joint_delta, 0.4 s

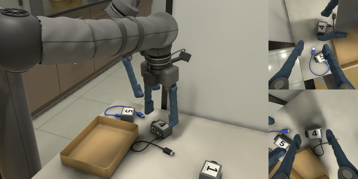R joints 81 5 -93 76 -126 93 -24, 546 85 64, 4 9 -99, 93 -37 0, 78. L joints 109 43 -129 130 -141 62 -119, 476 146 105, 40 -16 -90, -37 -93 0, 58. Camera 755 -544 476, -38 81 -45, 91 42 -1

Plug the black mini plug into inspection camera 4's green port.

R470490488470493474496500
